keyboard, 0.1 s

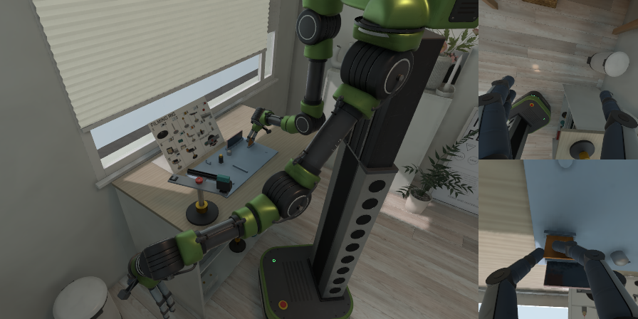R 86 937 1446, -27 94 20, -45 6 -89, 29, tips 0 -29 144, 12 0 143, -12 34 147. L -243 783 406, -9 100 -4, -84 -6 54, 126, tips 0 75 145, 12 -74 147, -12 -74 147. Base. Camera 1803, 1 60 80, 100 -1 0

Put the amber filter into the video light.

R> a1 r10 x15
